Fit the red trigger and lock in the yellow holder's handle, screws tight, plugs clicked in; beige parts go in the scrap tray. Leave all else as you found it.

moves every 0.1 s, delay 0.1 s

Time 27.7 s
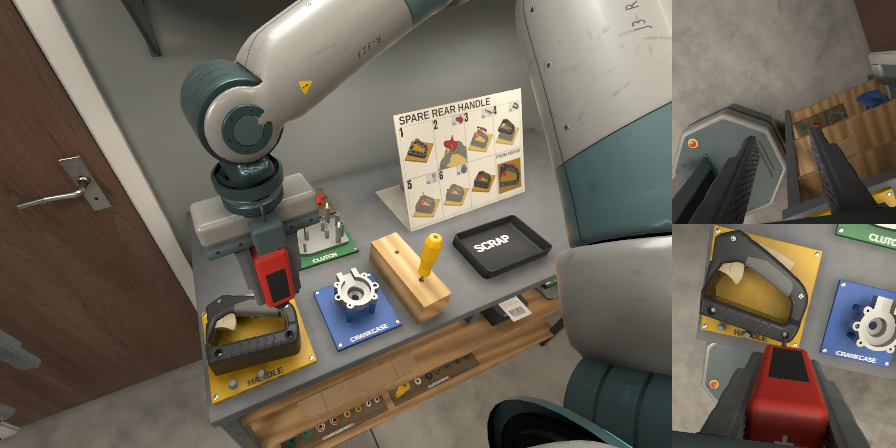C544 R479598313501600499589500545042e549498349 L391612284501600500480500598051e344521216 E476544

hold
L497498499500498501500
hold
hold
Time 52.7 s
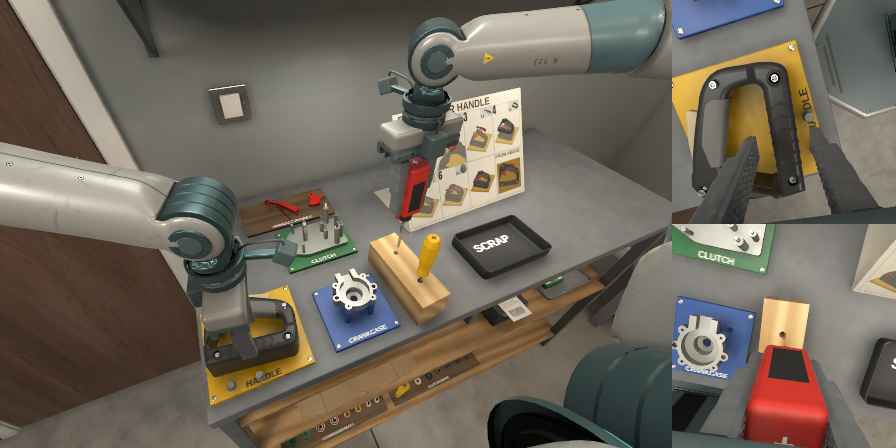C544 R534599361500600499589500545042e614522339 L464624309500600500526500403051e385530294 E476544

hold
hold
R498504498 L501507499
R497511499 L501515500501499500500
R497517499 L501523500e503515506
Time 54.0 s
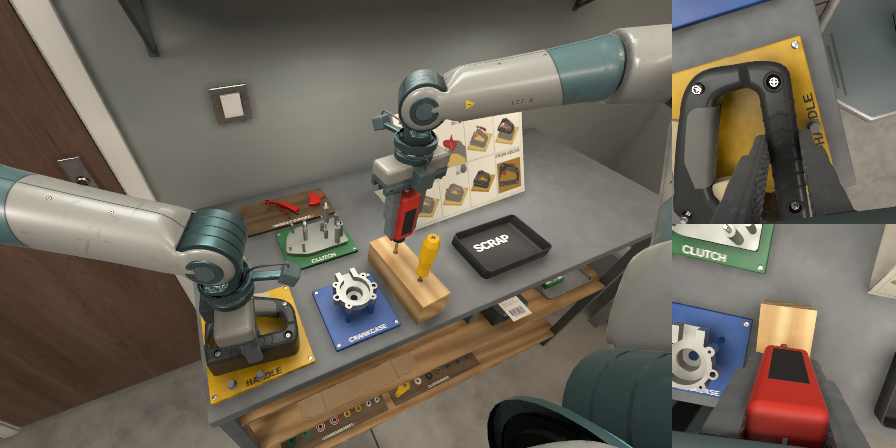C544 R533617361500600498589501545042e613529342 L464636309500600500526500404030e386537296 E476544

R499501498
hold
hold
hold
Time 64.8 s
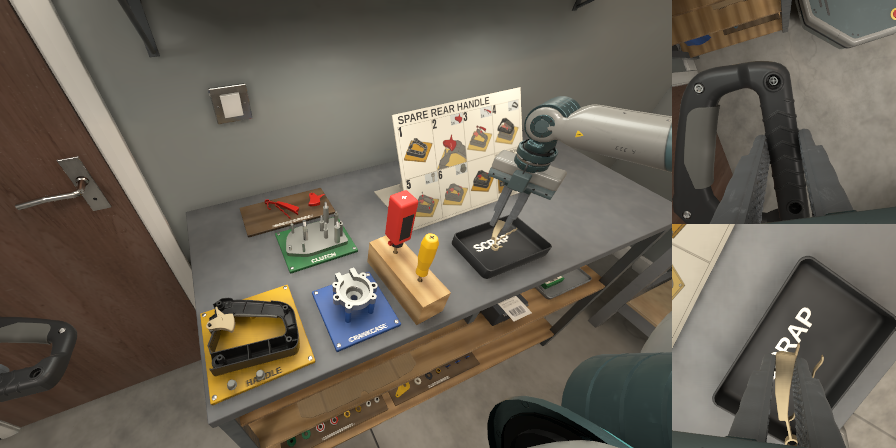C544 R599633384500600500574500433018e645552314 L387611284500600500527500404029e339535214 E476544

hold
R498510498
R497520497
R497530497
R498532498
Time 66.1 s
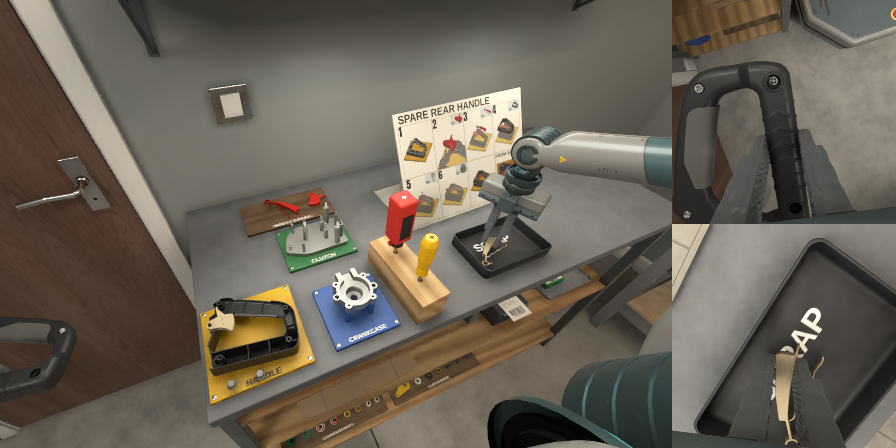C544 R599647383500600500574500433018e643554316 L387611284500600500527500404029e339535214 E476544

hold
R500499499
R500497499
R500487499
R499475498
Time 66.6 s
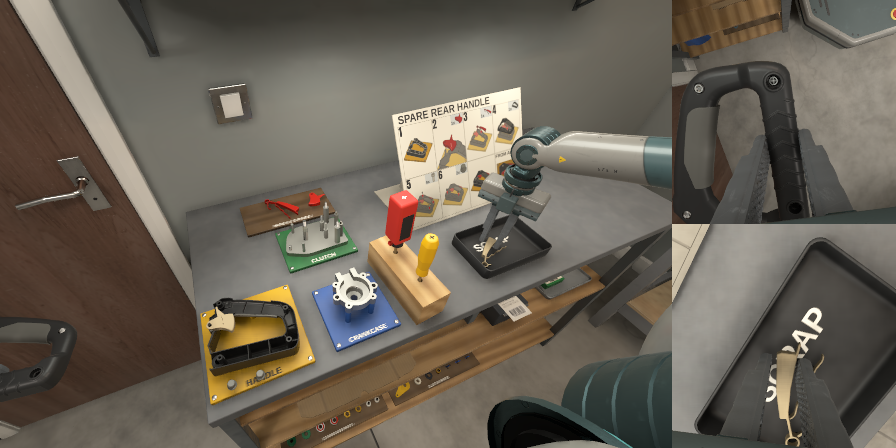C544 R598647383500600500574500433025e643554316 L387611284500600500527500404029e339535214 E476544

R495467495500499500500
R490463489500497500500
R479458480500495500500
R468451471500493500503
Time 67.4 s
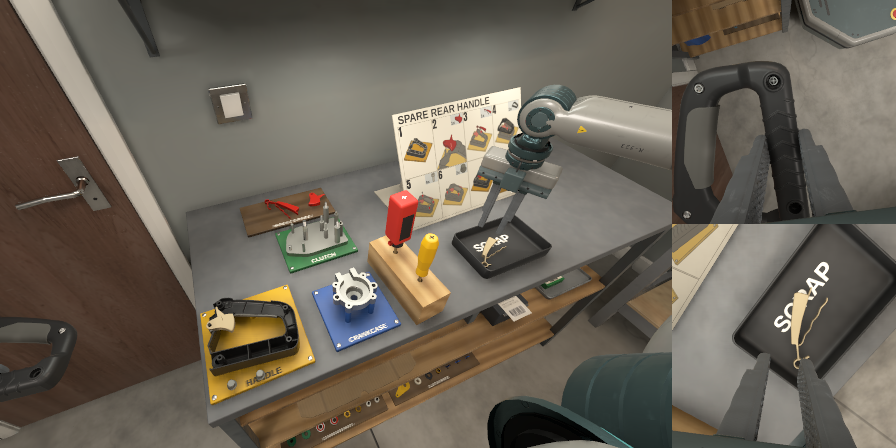C544 R584619371500600501581501442028e646551313 L387611284500600500527500404029e339535214 E476544

R449443457499489500500
R446445457499489500503e480470526
R443449457499488500500
R439454457499488500506
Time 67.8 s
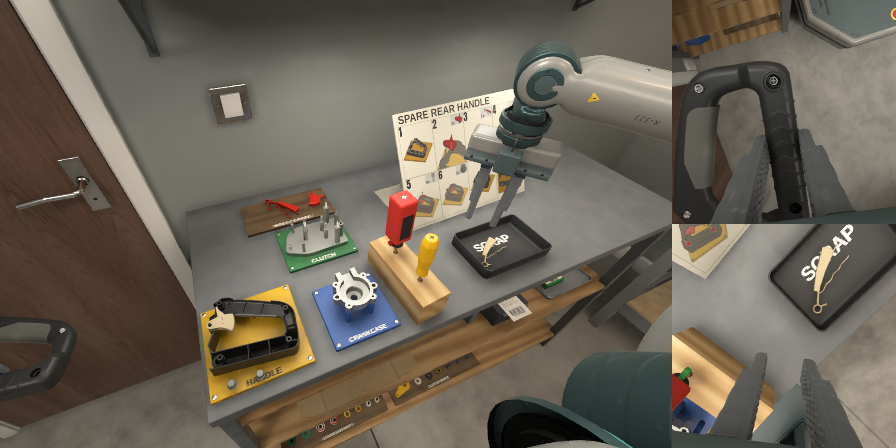C544 R567601357500600501588500452034e640544320 L387611284500600500527500404029e339535214 E476544

R433464458499488500500
R428474460499488500508e449453544
R423488464498488501500e438455547
R420500469498489501506e429458548
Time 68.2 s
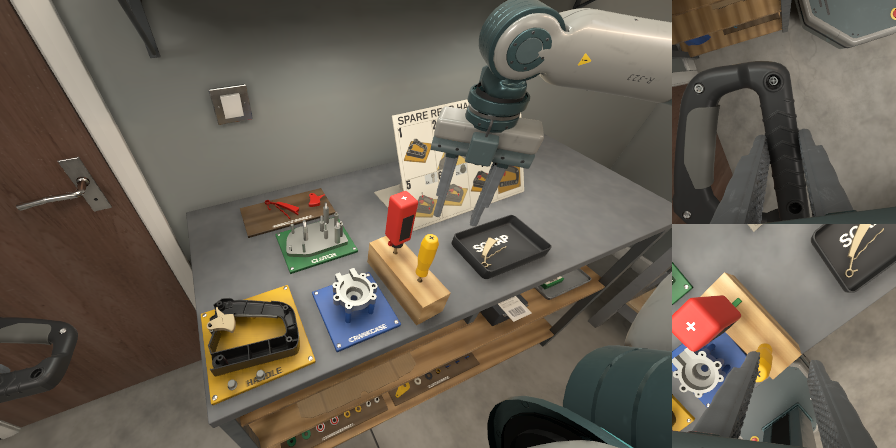C544 R546589344501600501594500465048e625529333 L387612284500600500527500404029e339535214 E476544

R418512473498489501500e421468549
R417521477499489501500e414477548
R418527480499489501500e410486544
R419531482499489502504e407493538
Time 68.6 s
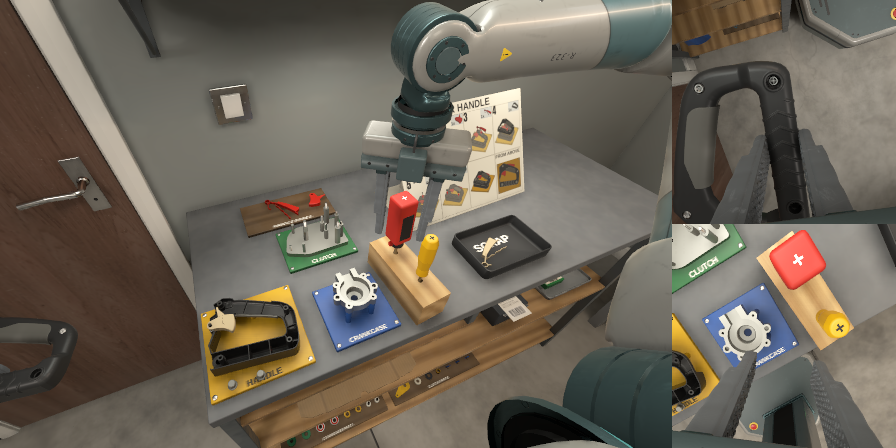C544 R520593336501600500597499477054e599519349 L387612284500600500527500404029e339535214 E476544

R420534482500489502500
R421536482500489502500
R422538482500488501500
R422538483500488501500e407520516
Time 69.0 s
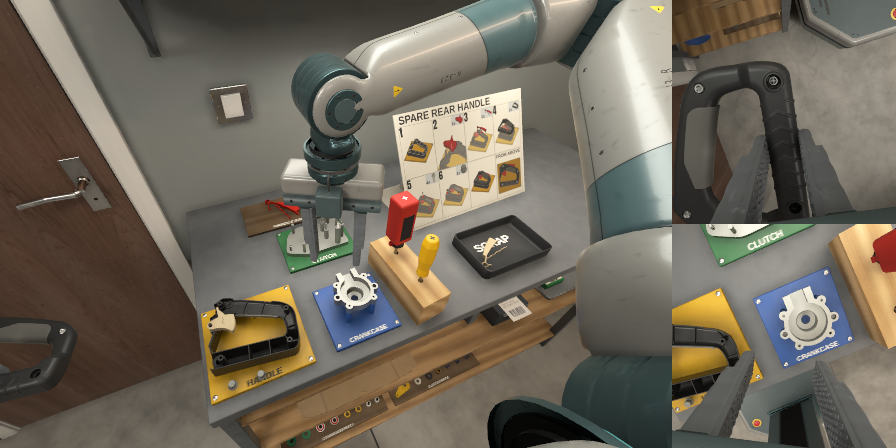C544 R494604331501600500599499489058e568520358 L387612284500600500527500404029e339535214 E476544

R422539483500489502500e410522509
R423539483500489502500e413524503
R425539483500489502500e417529498
R429537484500489501500e423530494
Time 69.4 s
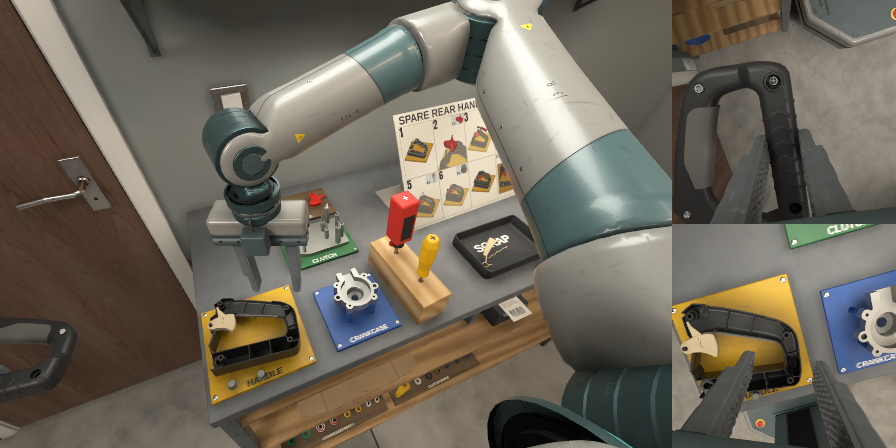C544 R469616325501600500600499501058e539527360 L387612284500600500527500404029e340535214 E476544

R438533486500491502500e435528491
R449528488500493502500e449524491
R466524492500495502500e465521493
R481520495e479517496
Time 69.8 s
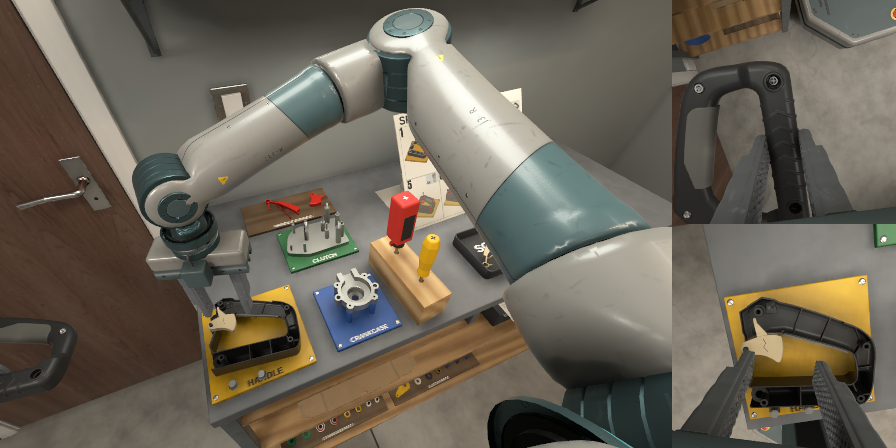C544 R450627321501600500599499511058e520535357 L387612284500600500527500404029e340535214 E476544

R492514498
hold
hold
hold
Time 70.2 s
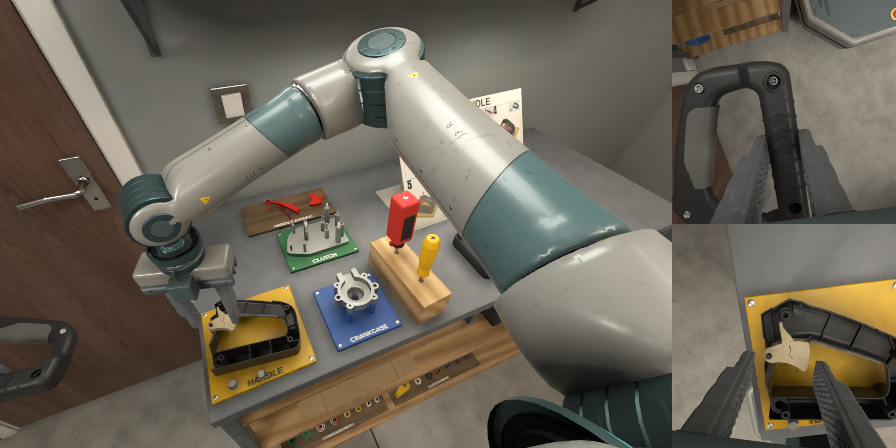C544 R446631320500600500599500513058e518538357 L387612284500600500527500404029e340535214 E476544

hold
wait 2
R503500500
hold
hold
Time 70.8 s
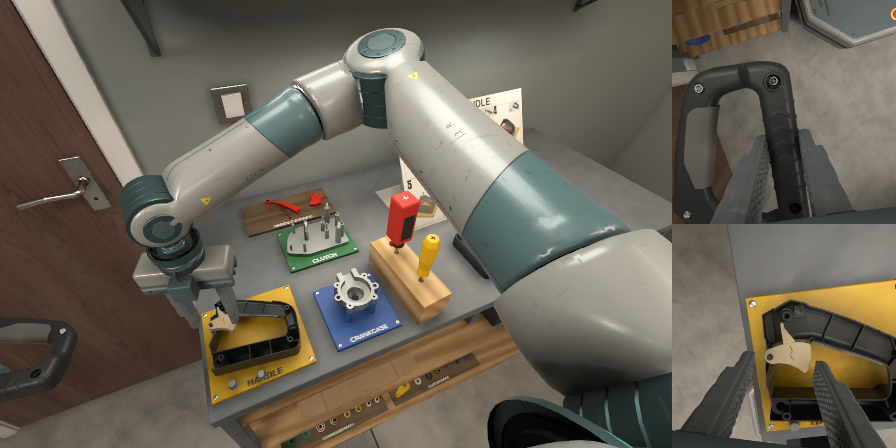C544 R446631320500600500599500513058e518538357 L387612284500600500527500404029e340535214 E476544

hold
hold
R503506500500501500500
R503512501500502500500
R504516501
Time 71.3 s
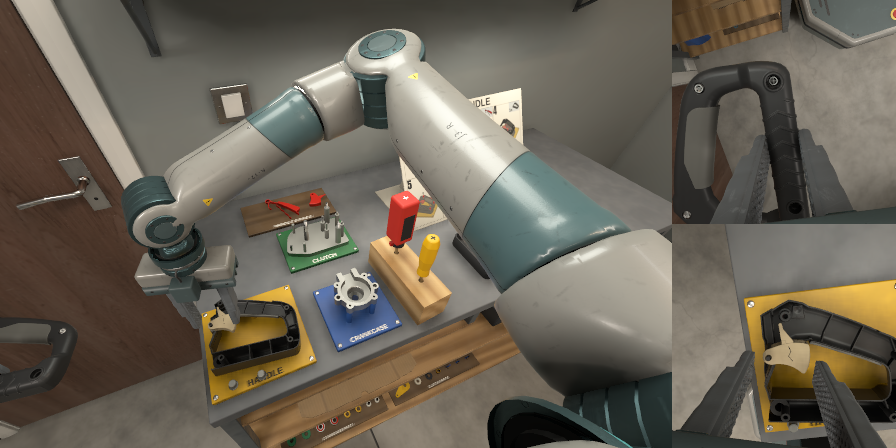C544 R447633321500600500599500512058e518539357 L387612284500600500527500404029e340535214 E476544

R503514500
R502512500500501500500
R501510499
R501507499
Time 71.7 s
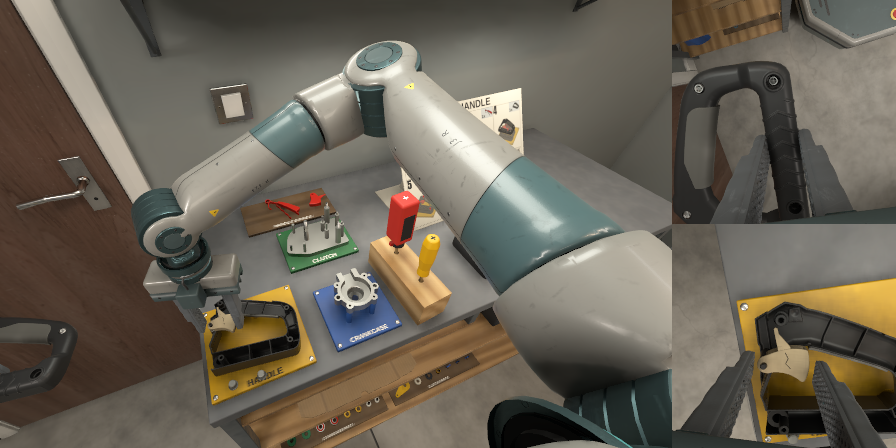C544 R447638321500600499599500511058e518542357 L387612284500600500527500404029e340535214 E476544

hold
hold
R501499500500500500460
R501499500500500500460
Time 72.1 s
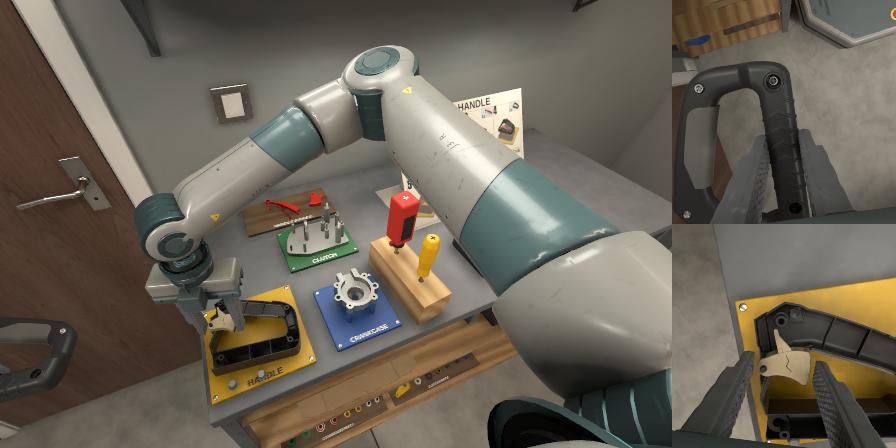C544 R447639321500600499599500511053e518543357 L387612284500600500527500404029e340535214 E476544

R501499499500500500460
R501499499500500500490
R501499499500500500490
R501499500500500500490
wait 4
R502494499
R502489499
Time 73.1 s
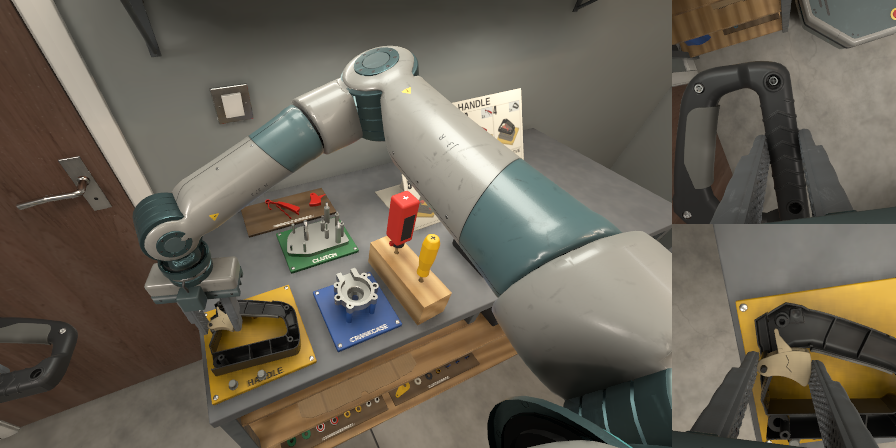C544 R447639321501600499599499511050e517543357 L387612284500600500527500404029e340535214 E476544

R501484499
R503481500
R512479502500502500500
R524476505500504500500
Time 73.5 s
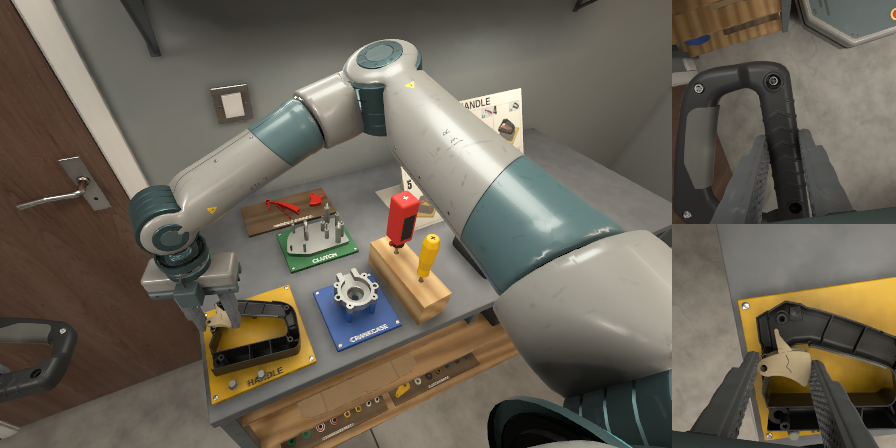C544 R447634321500600499599500511050e519539357 L387612284500600500527500404029e340535214 E476544

R543470508500507500500e542476508
R558463512500509500500e558472509
R569458514500511500500e573468508
R575456514500512500500e580470504
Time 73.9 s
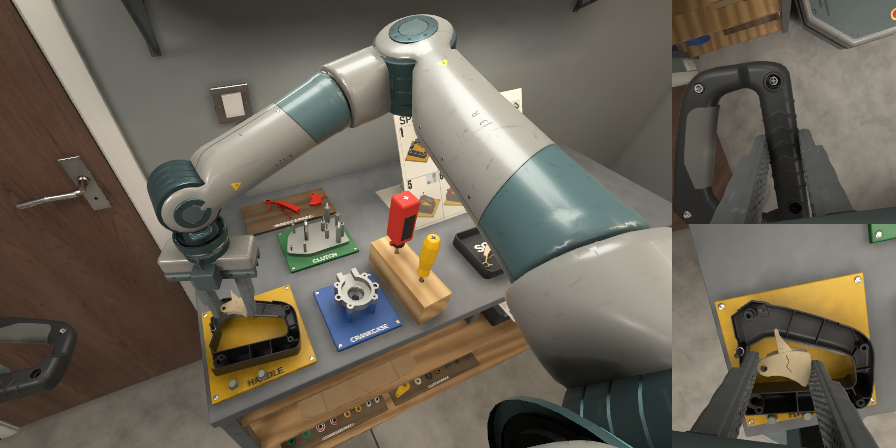C544 R460624324500600500600500503050e536531360 L387612284500600500527500404029e340535214 E476544

R577457515500513499500e585472499
R578457515500513499500e588476493
R579458515499513499500e592481487
R579458515499513499500e593484481
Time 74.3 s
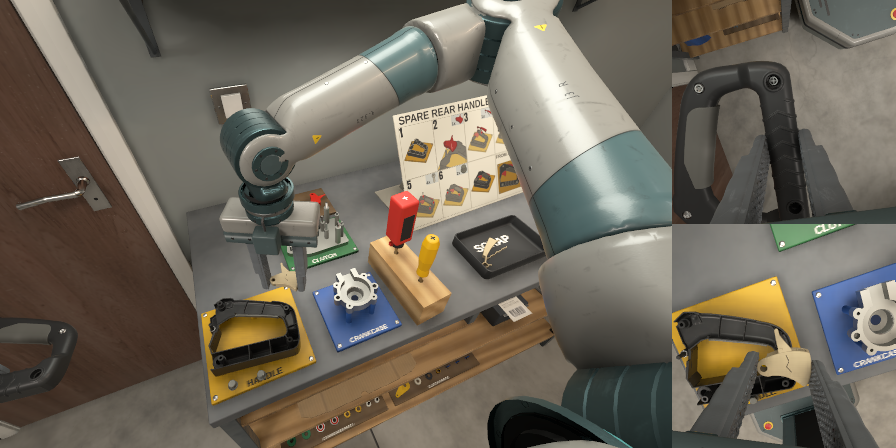C544 R484610329499600500599501489050e565522359 L387612284500600500527500404029e339535214 E476544

R580459515500513499500e594490475
R581461515500513499500e592495468
R582464515500513499500e591502462
R583468516499513499500e589510457
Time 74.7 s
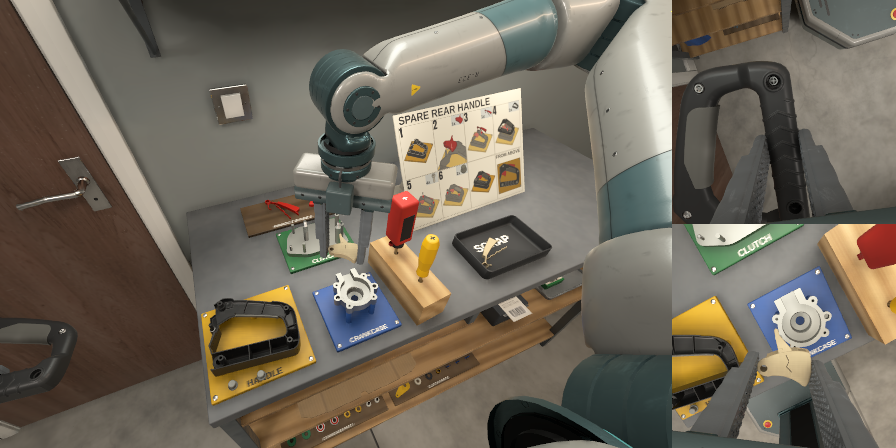C544 R513596335499600500596501473050e597519349 L387612284500600500527500404029e339536214 E476544

R584475518499513498500
R584482522500514498500
R583494528500514498500
R581505533500515499500
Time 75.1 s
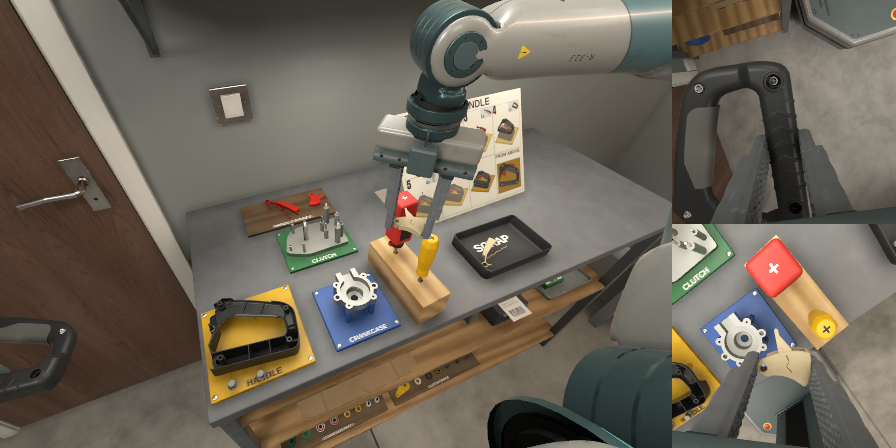C544 R536589341499600500592501460050e624528334 L387612284500600500527500404029e339536214 E476544

R578517537500514499500
R575526539500514499500
R573533540501514498500
R571538540501514498500
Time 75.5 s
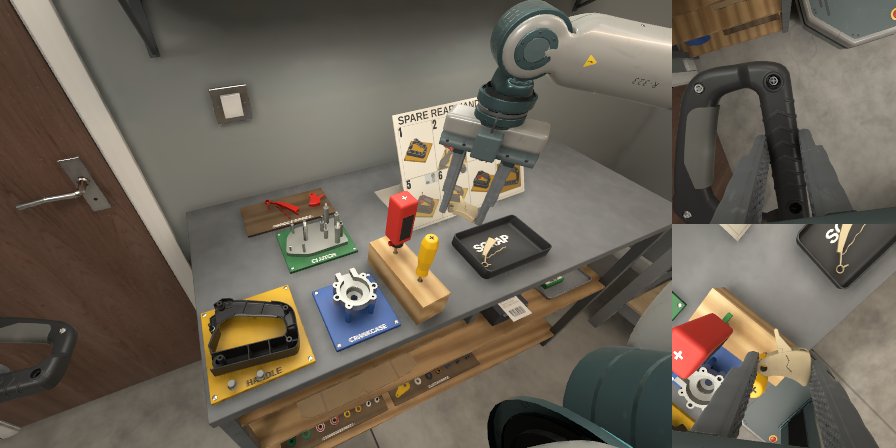C544 R561595353498600499584501446050e640543320 L387612284500600500527500404029e339535214 E476544

R570541540501514498500
R569543540501513499500
R568545539501513499500
R567545538501513499500
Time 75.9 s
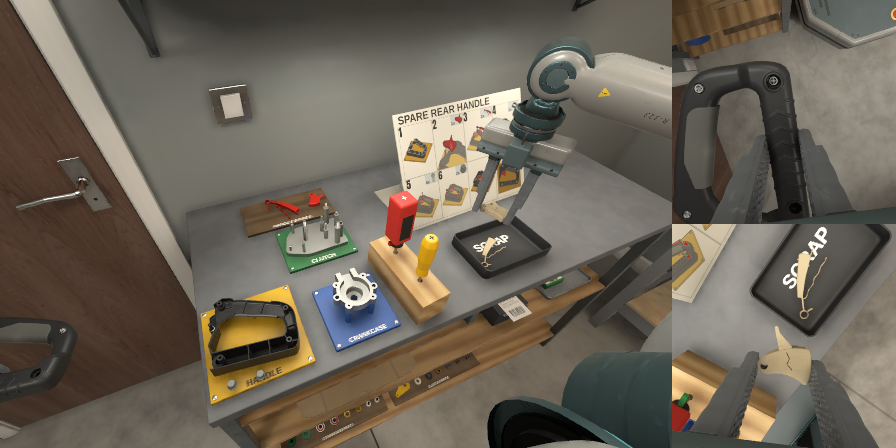C544 R583608367499600499575500434050e647552310 L387612284500600500527500404029e339535214 E476544

R566545537501513499500
R563544535501512499500
R556540531501511498500
R547534525501509498500
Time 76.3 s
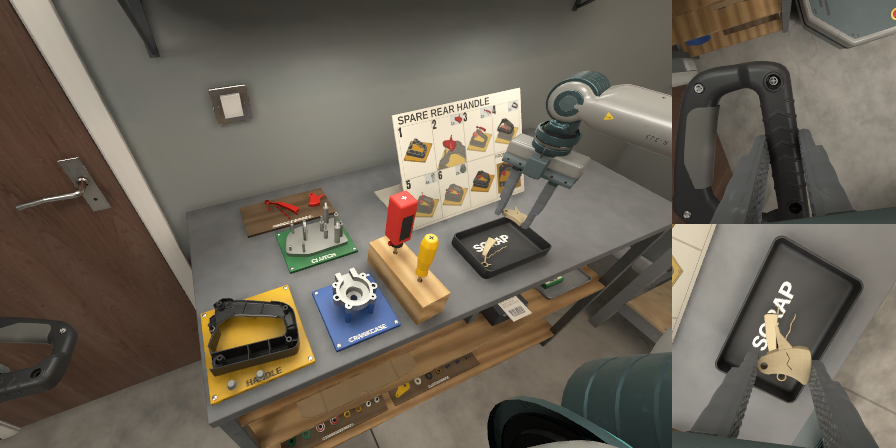C544 R606625380499600499564500423050e649555307 L387612284500600500527500404029e339535214 E476544

R532528517
R519522510501503499500
R509514504
hold
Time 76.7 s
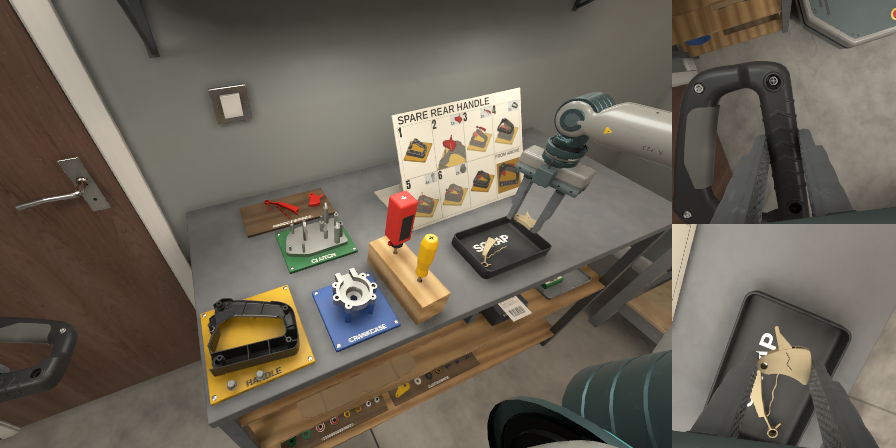C544 R614633385500600499559500420050e648555308 L387612284500600500527500404029e339535214 E476544

hold
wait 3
R499499499
R498499499
hold
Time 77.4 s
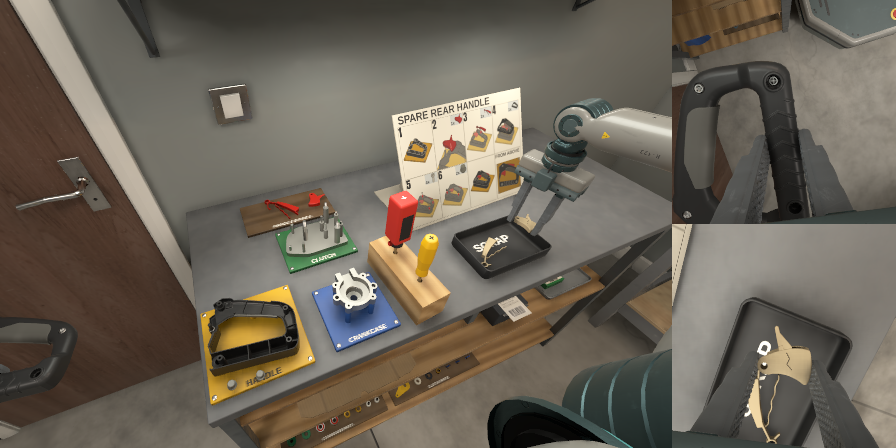C544 R615634385500600500559500420050e648555308 L387612284500600500527500404029e339535214 E476544

R498499498
hold
hold
hold
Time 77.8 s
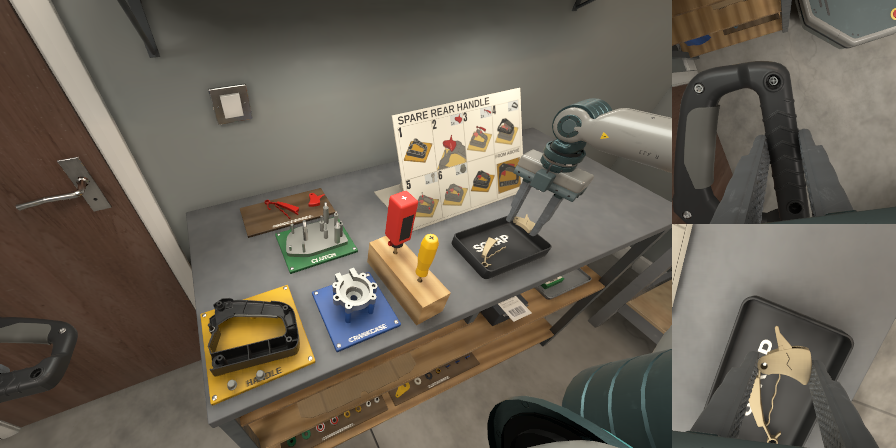C544 R614634385500600500559500420050e648555308 L387612284500600500527500404029e339535214 E476544

R495508497
R492518495
R491528494
R495532496
R498528497
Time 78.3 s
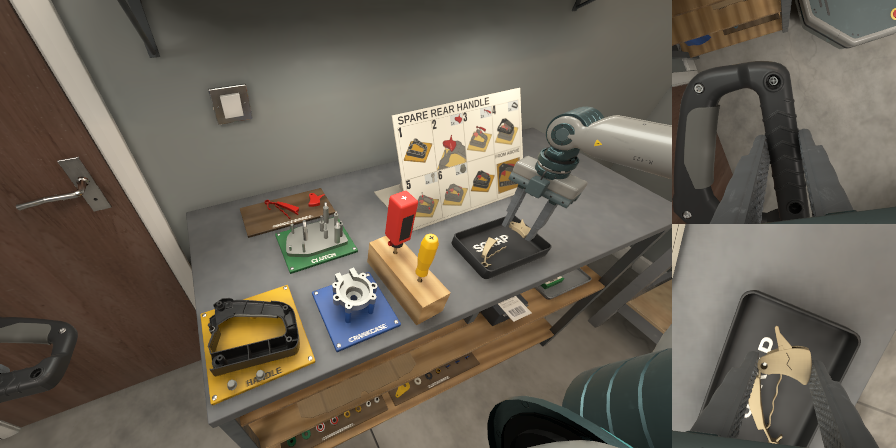C544 R612640384500600499559499420050e647555309 L387612284500600500527500404029e339535214 E476544

R500522498
R500512498
hold
hold
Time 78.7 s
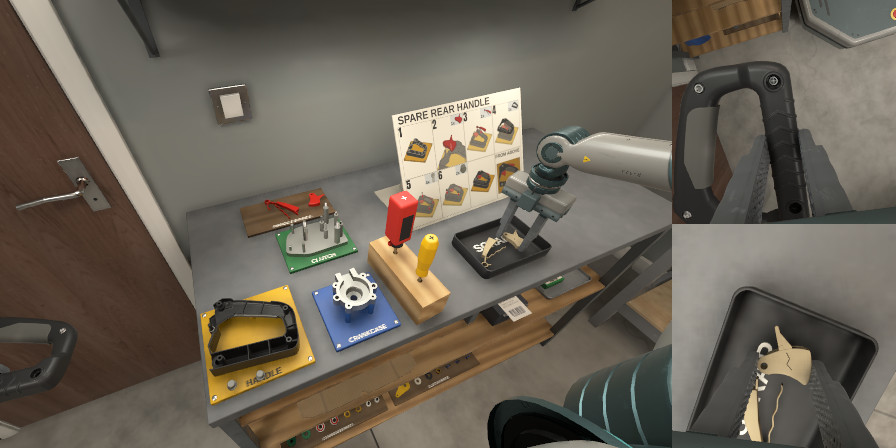C544 R612647383500600499559500420050e647556310 L387612284500600500527500404029e339535214 E476544

hold
R500499499500500500511
hold
hold
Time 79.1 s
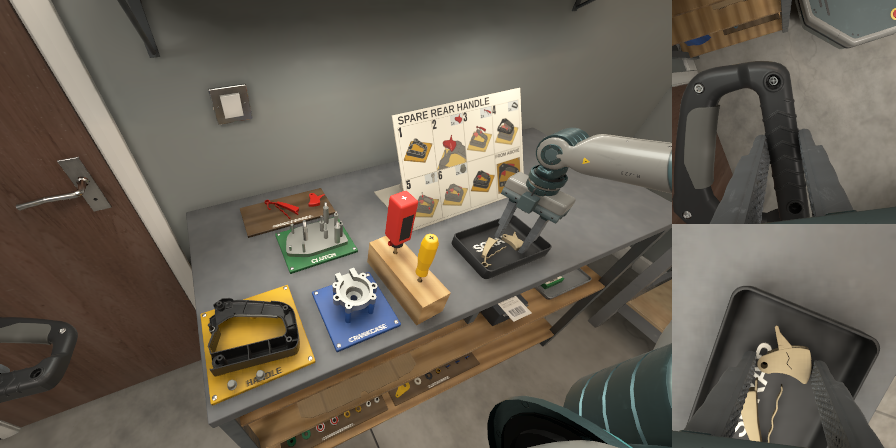C544 R612647383500600500559500420061e647556310 L387612284500600500527500404029e339535214 E476544

hold
R499497499
R499486499
R498474499
R493465498
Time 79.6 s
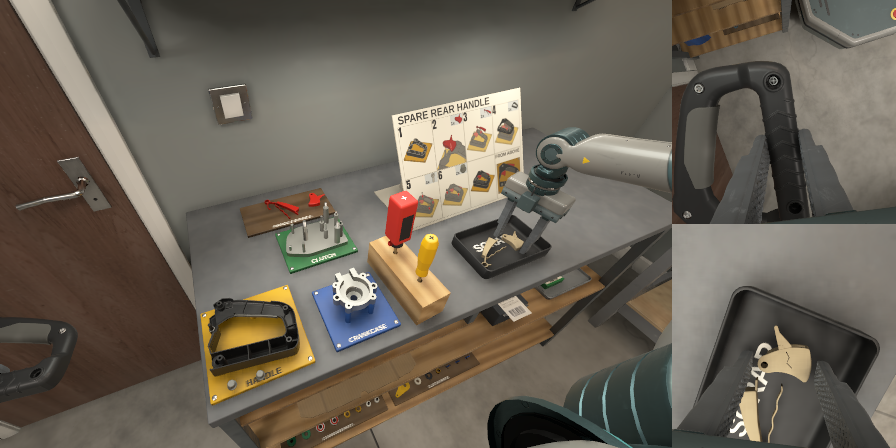C544 R612644383500600500559500420061e647556310 L387612284500600500527500404029e339535214 E476544

R484462497
R465462496500499500500
R446462495500498500500
R430464495
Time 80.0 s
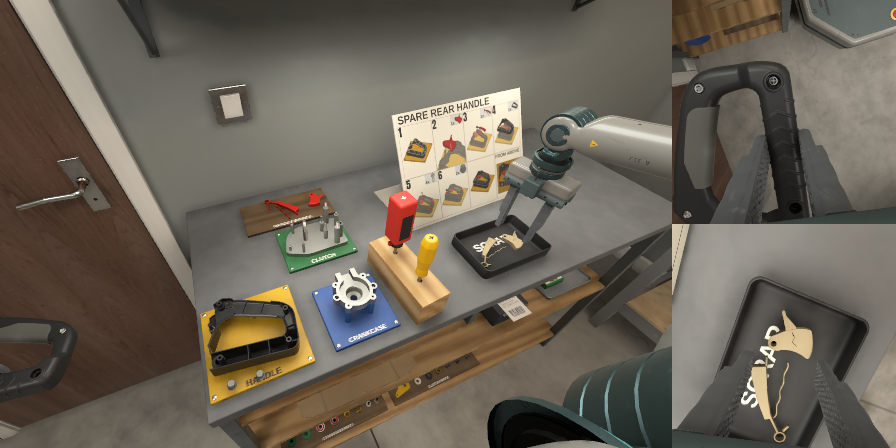C544 R605634383500600500560500420061e646554311 L387612284500600500527500404029e339535214 E476544

R423467495500498500500e476486536
R419471496500498500500e470483542
R418473497e464479546
R416477501e457479550
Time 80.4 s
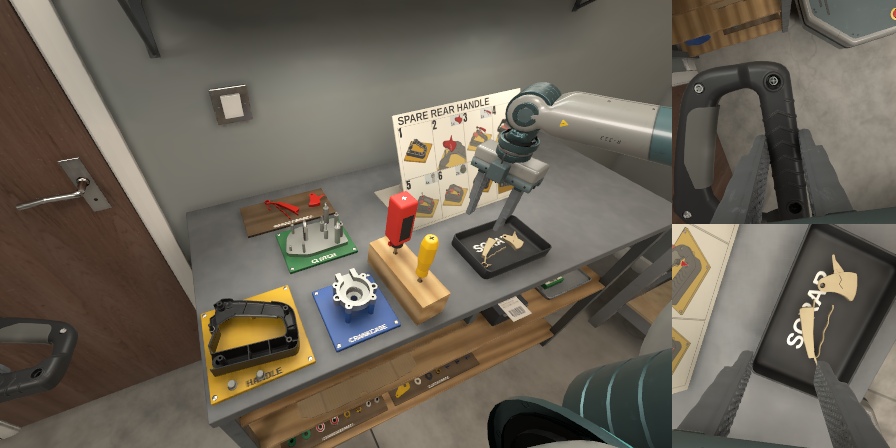C544 R577623382500600500562500421061e638550323 L387612284500600500527500404029e339536214 E476544

R416480505500501500500
R416486512500502500500
R417491518500504501500
R420498528500506501500
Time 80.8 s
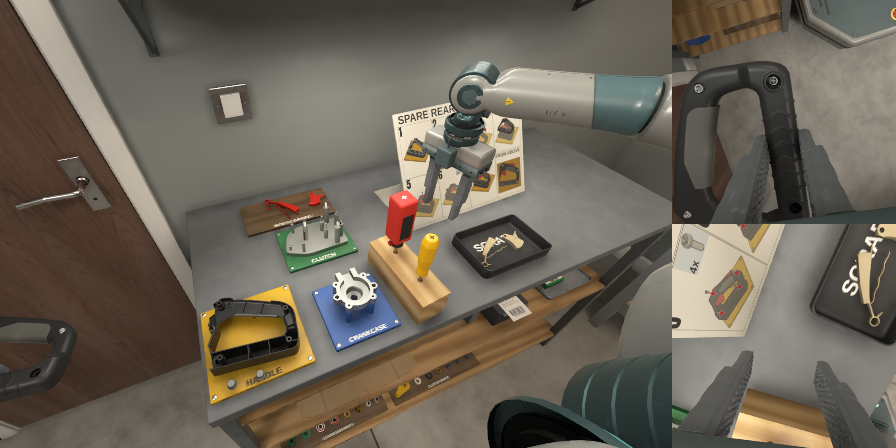C544 R553617384501600500561499421061e621543340 L387611284500600500527500404029e339535214 E476544

R424503537500508501500
R431509547501510501500e426497542
R436512554501511501500e424501537
R442513561501512501500e422505532
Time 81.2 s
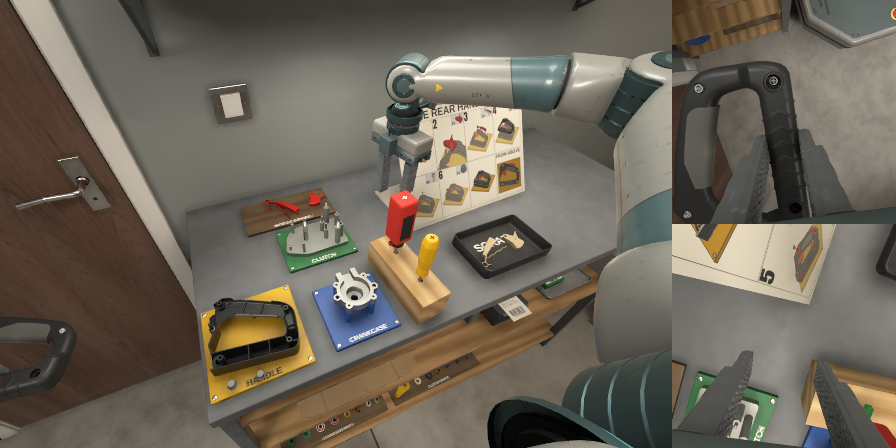C544 R528619397500600499553499415061e597541355 L387611284500600500527500404029e339535214 E476544

R445513563501513501500
R444514560502515500500
R441515552502517500500
R435520537502519500500
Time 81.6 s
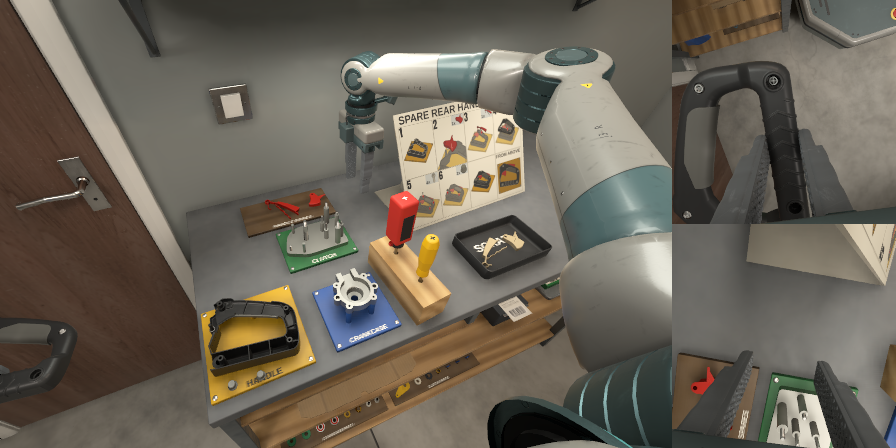C544 R509623416500600498540498408061e569545363 L387612284500600500527500404029e339535213 E476544

R433524521502520500500
R441529508502518500500
R453531500502514500500
R473530498502509500500
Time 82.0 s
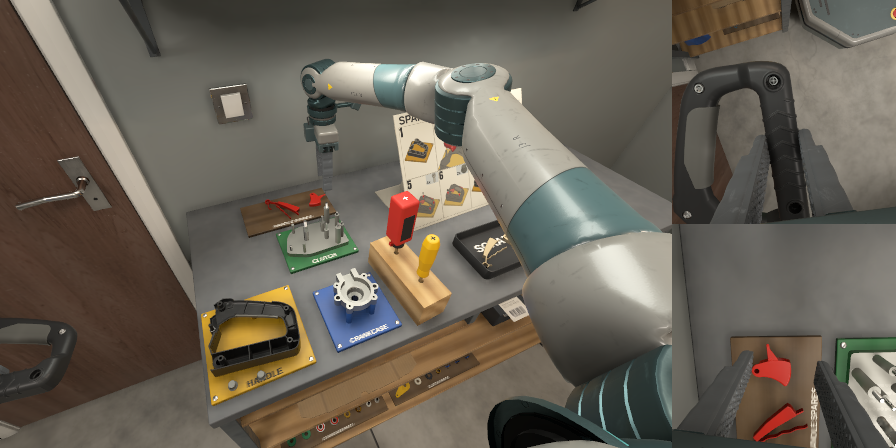C544 R487633424500600498517498402061e546552364 L387612283500600500527500404029e340535213 E476544

R487527498
R498518499
hold
hold
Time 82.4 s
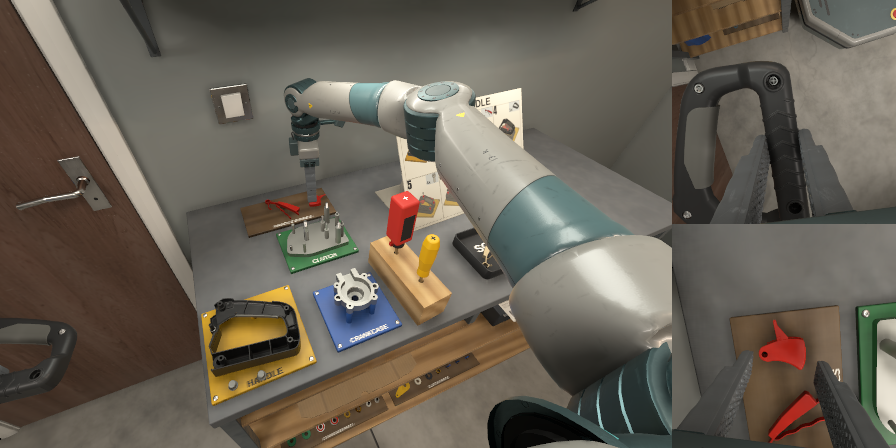C544 R483640423500600499514499401061e541557363 L387612283500600500527500404029e339535213 E476544

hold
hold
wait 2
R503498500
hold
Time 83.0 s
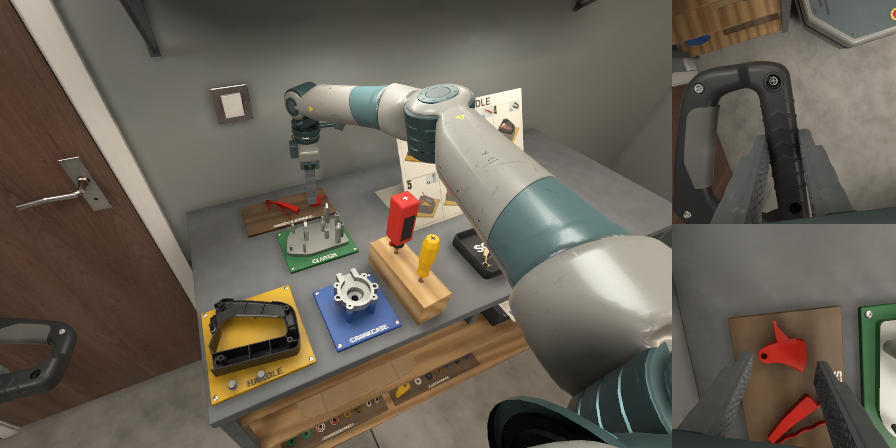C544 R483640423500600500514500401061e542557363 L387612283500600500527500404029e339535213 E476544

hold
R502499499
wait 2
R503506499500498500500
R504513500500497501500
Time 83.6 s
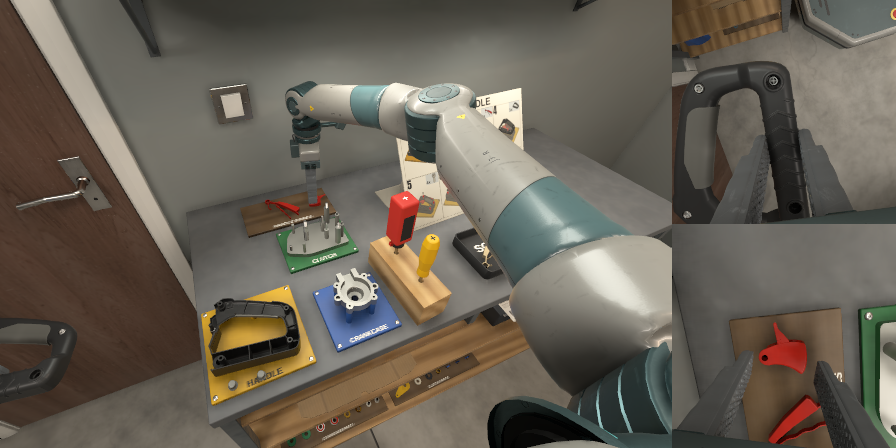C544 R484641424500600500514500401061e542557363 L387612283500600500527500404029e339535213 E476544

R504517500500497501500
R502516500
R501510499
hold
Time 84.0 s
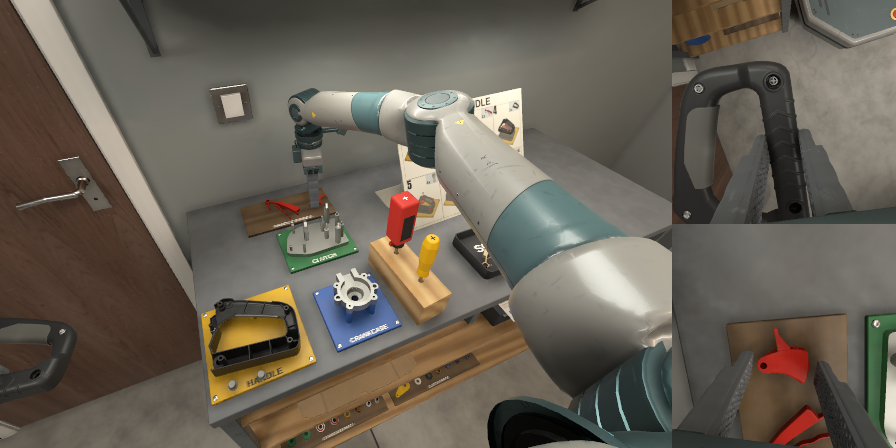C544 R484646424499600500516500401061e542560363 L387612283500600500527500404029e339535213 E476544

hold
R502499499500500500460
R502499499500500500460
R502499499500500500460
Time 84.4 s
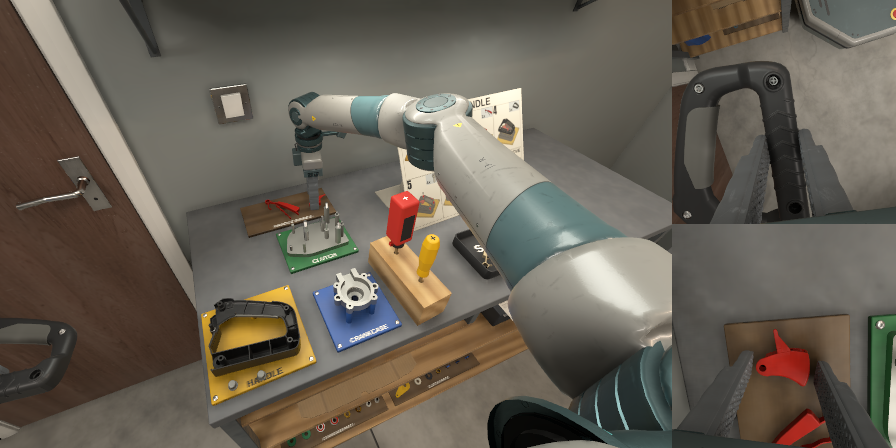C544 R484646424499600500517500401050e542560363 L387612283500600500527500404029e339535213 E476544

R501499499500500500490
R501499499500500500490
R501499499500500500490
hold
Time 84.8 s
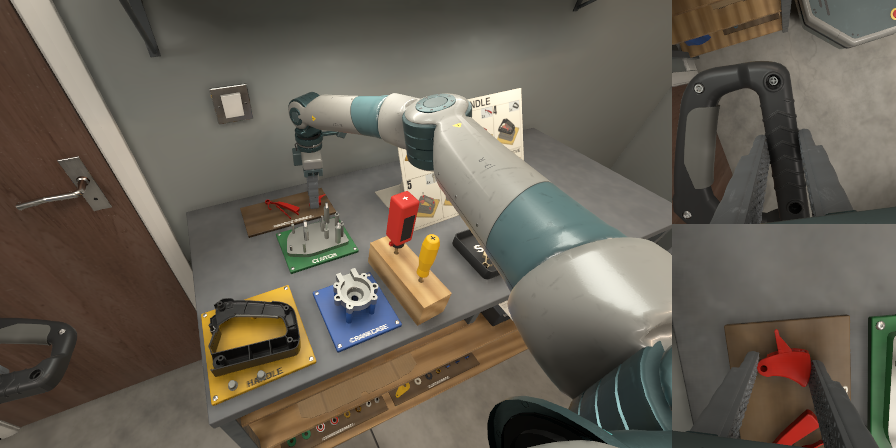C544 R484646424500600500517500401050e542560363 L387612283500600500527500404029e339535213 E476544

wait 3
R501488498
R500477497500498500500
R494465490501492500500
R486459481500485500500
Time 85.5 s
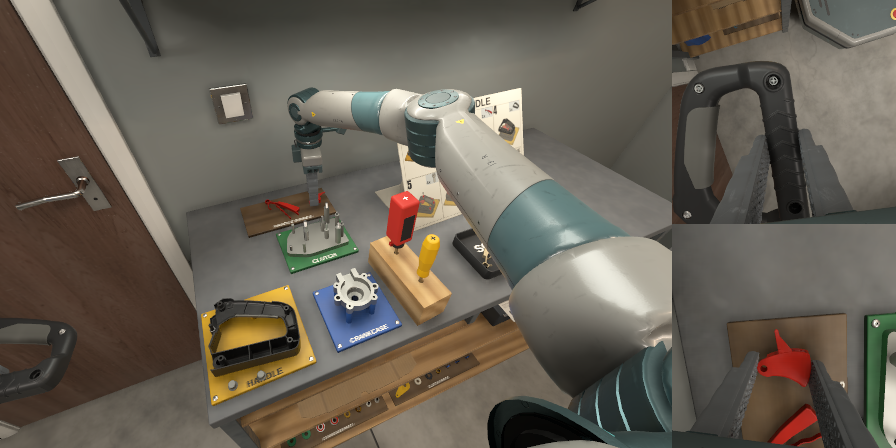C544 R484641423500600500519500402050e543557363 L387612283500600500527500404029e339535213 E476544

R477452469500477500500e500470500
R471446459499471500500e497466499
R467444450499467500500
R467448442499465500500
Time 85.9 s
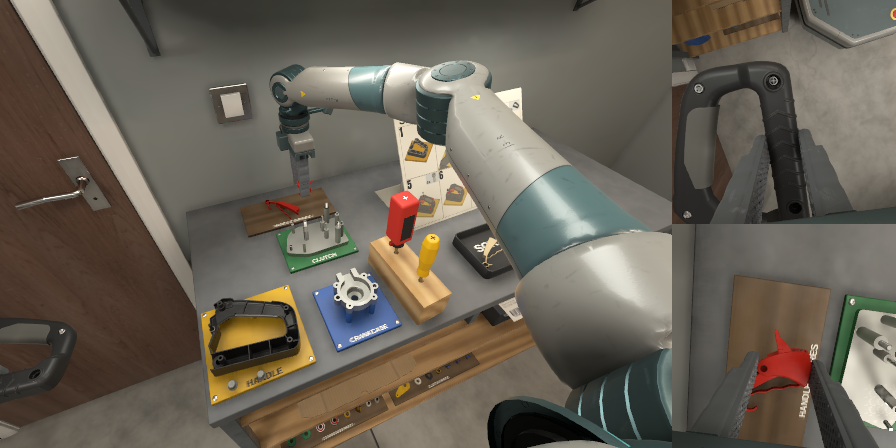C544 R475625412500600501547501412050e545546363 L387611283500600500527500404029e339535213 E476544

R469459434499465500500
R472471427499466500500
R475485422499469500500
R478495418499470500500
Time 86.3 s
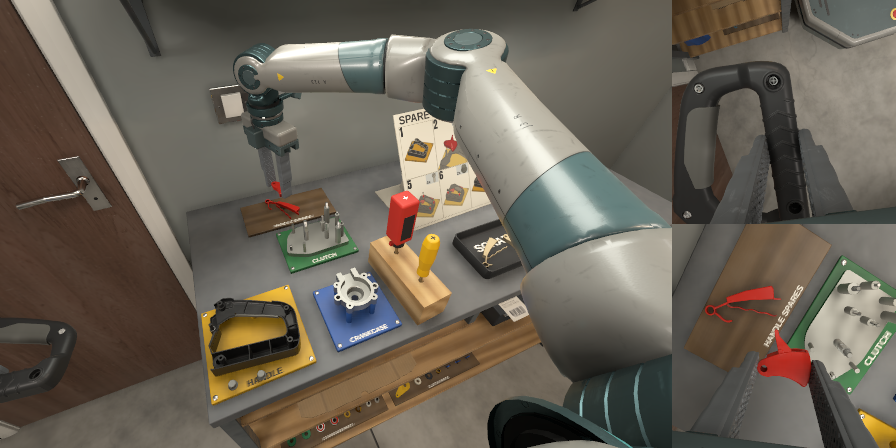C544 R465613390500600501577501436050e545538363 L387612284500600500527500404029e339535213 E476544

R479500417499471500500e489493498
R479502416498471500500
R479505416498471500500
R479508415498471500500
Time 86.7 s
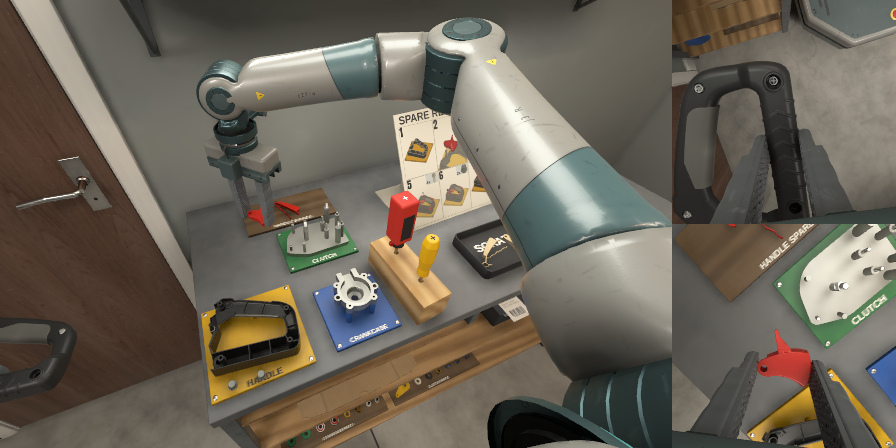C544 R457614363500600501593500464050e542535362 L387612284500600500527500404029e339535214 E476544

R479512416499472500500
R480515417499472500500
R482519422499474500500
R484522430499477500500
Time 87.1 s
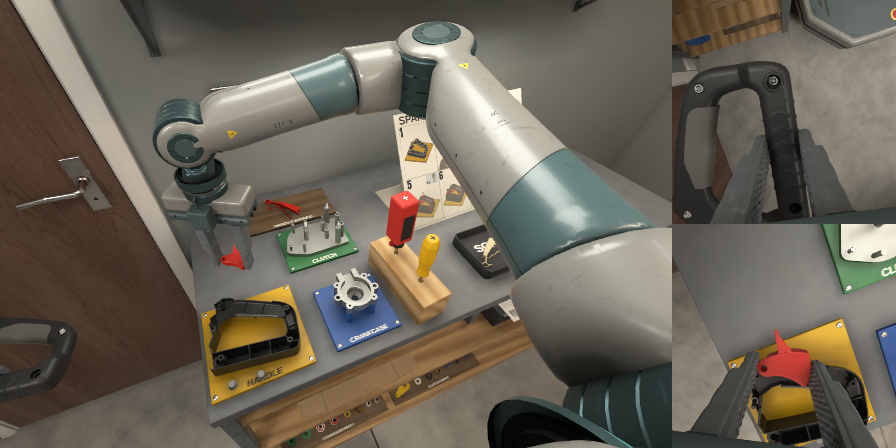C544 R450620333500600500600500499050e530537360 L387612284500600500527500404029e340535214 E476544

R488525447499482500500e467513493
R492527463499488500500e473516494
R496526480
R500522491
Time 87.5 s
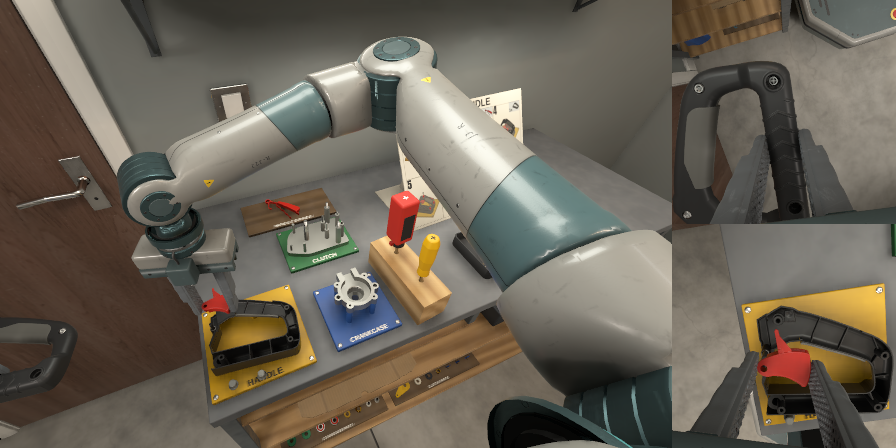C544 R447627322501600500599499512050e521542358 L387612284500600500527500404029e340535214 E476544

R501515497500499501500
hold
hold
hold
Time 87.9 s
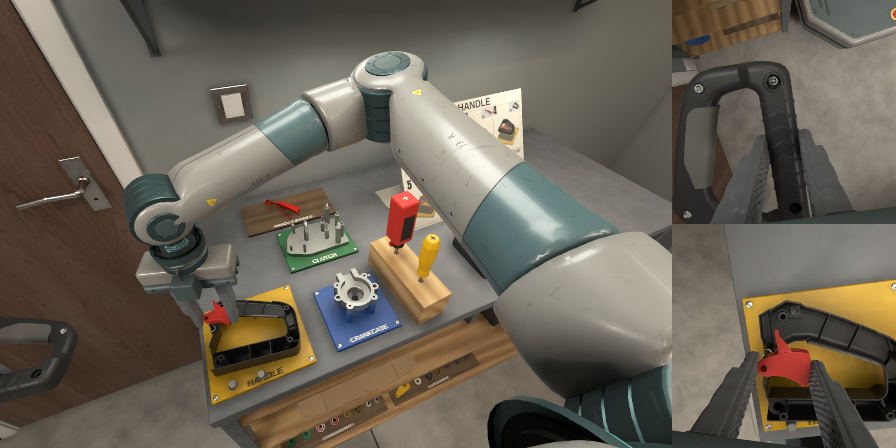C544 R447631321500600500599500513050e520545358 L387612284500600500527500404029e340535214 E476544

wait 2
R502502500
R502506500
R502508499
R501507499
